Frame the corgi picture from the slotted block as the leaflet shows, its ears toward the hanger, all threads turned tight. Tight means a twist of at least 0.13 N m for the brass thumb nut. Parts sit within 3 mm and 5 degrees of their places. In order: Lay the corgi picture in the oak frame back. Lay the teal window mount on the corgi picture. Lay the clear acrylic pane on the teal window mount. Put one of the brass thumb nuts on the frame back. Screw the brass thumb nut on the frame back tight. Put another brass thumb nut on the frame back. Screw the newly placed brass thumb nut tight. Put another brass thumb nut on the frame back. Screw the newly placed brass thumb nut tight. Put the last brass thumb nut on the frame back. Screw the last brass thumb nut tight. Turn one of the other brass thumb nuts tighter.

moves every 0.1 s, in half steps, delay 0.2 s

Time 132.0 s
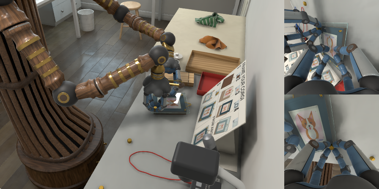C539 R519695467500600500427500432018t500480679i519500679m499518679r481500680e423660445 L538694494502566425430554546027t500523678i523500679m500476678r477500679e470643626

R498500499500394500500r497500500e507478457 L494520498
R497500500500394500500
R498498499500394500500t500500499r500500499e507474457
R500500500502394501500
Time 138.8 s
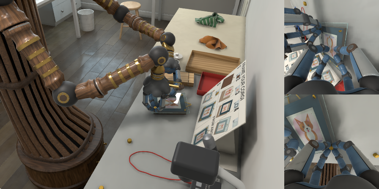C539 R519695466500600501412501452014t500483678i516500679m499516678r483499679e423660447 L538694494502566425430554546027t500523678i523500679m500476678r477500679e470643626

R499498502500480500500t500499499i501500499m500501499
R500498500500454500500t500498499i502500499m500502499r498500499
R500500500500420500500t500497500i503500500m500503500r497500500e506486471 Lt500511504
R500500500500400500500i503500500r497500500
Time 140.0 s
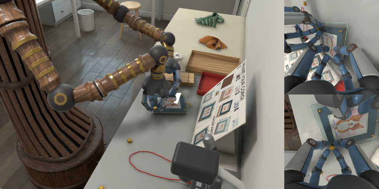C539 R519695467501600499565499424025t500477678i522500679m500522678r478500678e426650427 L538694494502566425430554546027t500523678i523500679m500476678r477500679e470643626

R500498497502396501500 Lr481512506
R500500500502396501500e514458460
R500498500500394500500
R500498500500394500500
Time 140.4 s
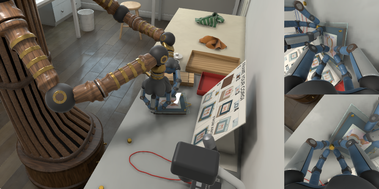C539 R519695467500600500600500494026t500477678i523500679m500523678r477500679e428641418 L538694494502566425430554546027t500523678i523500679m500476678r477500679e470643626

R499498502502394501500e516456467
R500498500502396501500
R498498499500398500500 Lr481511506
R500500500500398500500e516456474
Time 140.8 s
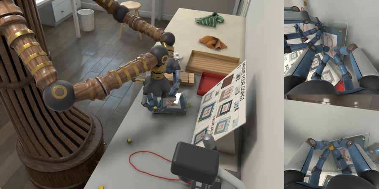C539 R519695467500600500574500568026t500477678i523500679m500523678r477500679e432632411 L538694494502566425430554546027t500523678i523500679m500476678r477500679e470643626

R500500500500400500500
R500498500502400501500
R499498502502400501500e514458483
R500498500501398498500
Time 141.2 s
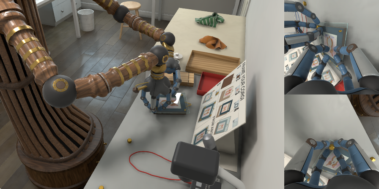C539 R519695467500600500506500600026t500477678i523500679m500523678r477500679e435623406 L538694494502567425430554546027t500523678i523500679m500476678r477500679e470643626

R500498500501398498500
R498500499500400500500e517460488
R499500502500402500500
R499498502500404500500 Lr481511507
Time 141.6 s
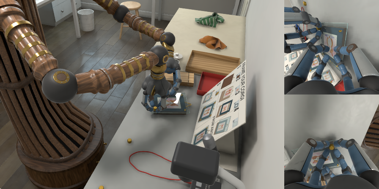C539 R519695466500600500435500576026t500477678i523500679m500523678r477500679e438614402 L538694494502567425430554546027t500523678i523500679m500476678r477500679e470643626

R499498502500404500500
R500498500500406500500t500501500i499500500m500499500r501500500
R500500500500438500500t500504500i495500500m500496500r504500500e510476498 Lr480511506
Lt500510504
